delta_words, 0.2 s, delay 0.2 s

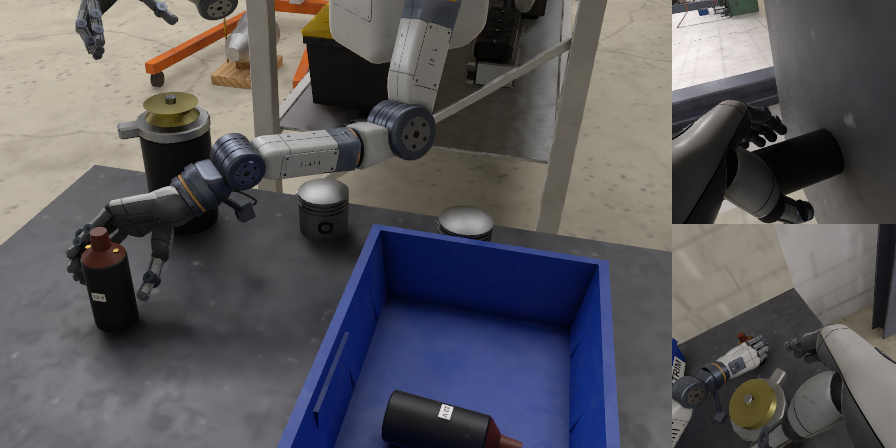R -294 342 1034, 56 59 -58, -77 10 -63, 96, tips 15 -12 123, 21 106 124, 4 106 125, -13 107 122, -28 104 102. L -282 570 725, -32 53 -78, 92 -3 -40, 78, tips 15 0 124, 21 -93 125, 4 -93 125, -12 -94 122, -27 -95 107. Camera 627, 0 55 83, 100 0 0

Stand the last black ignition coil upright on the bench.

R right 0 L right 24 up 33 away 36 tipaway 2 ccw 1 tipleft 1 close 4t500497500i500503500m500503500r500503500l500502501
